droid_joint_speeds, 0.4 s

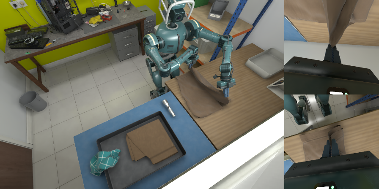R joints 91 10 -85 116 90 -83 107, 294 71 121, 0 20 -98, 1 98 20, 4. L joints 98 16 -96 65 72 -64 44, 689 75 170, 59 -5 -81, 17 98 6, 3. Torso joints 320. Base. Camera 903 -681 1021, -50 21 -84, 44 90 -4

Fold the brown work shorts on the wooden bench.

[0.00, 0.00, 0.00, 0.00, 0.00, 0.00, 0.00, 1.00, 0.00, 0.00, 0.00, 0.00, 0.00, 0.00, 0.00, 1.00, 0.000, 0.000, -0.034, 0.000]
